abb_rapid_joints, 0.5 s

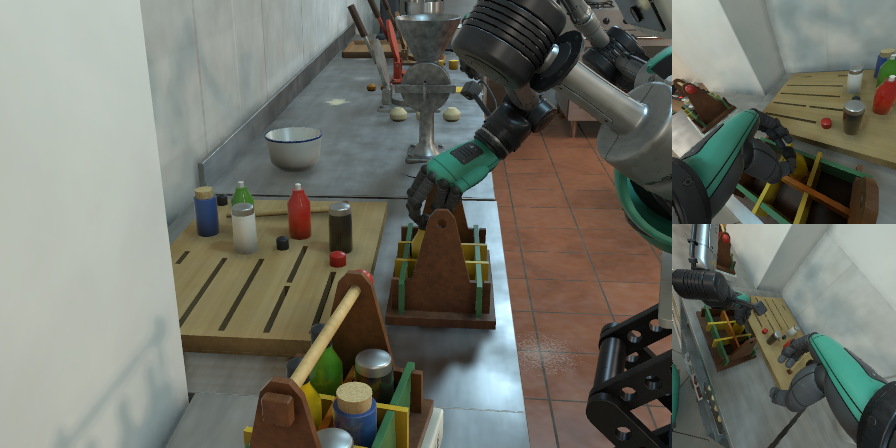R joints 99 64 -46 121 -73 87 -167, 386 -148 311, 5 5 -100, 63 77 7, 40, tips 15 19 124, 24 74 125, 6 75 125, -10 40 67, -21 39 60. L joints 140 26 -118 134 78 -96 164, 419 100 131, 37 -7 -93, -51 -85 -14, 22, tips 15 -27 124, 24 -65 126, 7 -64 125, -10 -43 57, -22 -42 51. Torso joints 230. Base. Camera 109 1164 549, 37 -85 -36, -92 -39 -3
T_ROB_R: MoveAbsJ [98.8,63.5,-45.6,121.2,-73.2,87.1,-167.1], vmax, fine, tool0;
T_ROB_R: g_MoveTo 39.9;
T_ROB_R: Set_thumb [15.1,19.4,123.9];
T_ROB_R: Set_index [23.6,73.9,125.1];
T_ROB_R: Set_middle [6.2,74.5,124.8];
T_ROB_R: Set_ring [-10.1,40.3,66.6];
T_ROB_R: Set_little [-21.0,39.1,60.1];
T_ROB_L: MoveAbsJ [139.6,26.4,-118.0,133.7,78.5,-96.0,163.9], vmax, fine, tool0;
T_ROB_L: g_MoveTo 21.8;
T_ROB_L: Set_thumb [15.1,-27.3,124.1];
T_ROB_L: Set_index [24.2,-64.6,125.8];
T_ROB_L: Set_middle [6.6,-63.7,125.2];
T_ROB_L: Set_ring [-10.2,-42.7,56.5];
T_ROB_L: Set_little [-21.8,-41.5,51.1];
Set_torso [230.2];
Set_base [0.0,0.0,0.0];

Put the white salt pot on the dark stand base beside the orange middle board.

T_ROB_R: MoveAbsJ [98.6,63.6,-45.7,121.3,-73.2,87.0,-167.1], vmax, fine, tool0;
T_ROB_R: g_MoveTo 40.2;
T_ROB_R: Set_thumb [15.2,19.2,123.9];
T_ROB_R: Set_index [23.6,74.0,125.1];
T_ROB_R: Set_middle [6.2,74.7,124.9];
T_ROB_R: Set_ring [-10.2,40.6,65.8];
T_ROB_R: Set_little [-21.1,38.8,59.6];
T_ROB_L: MoveAbsJ [148.3,30.7,-110.6,129.6,88.4,-100.0,152.1], vmax, fine, tool0;
T_ROB_L: g_MoveTo 27.8;
T_ROB_L: Set_thumb [15.1,-25.4,124.1];
T_ROB_L: Set_index [23.5,-68.4,125.8];
T_ROB_L: Set_middle [6.6,-67.7,125.2];
T_ROB_L: Set_ring [-10.1,-41.4,63.9];
T_ROB_L: Set_little [-21.5,-39.7,57.9];
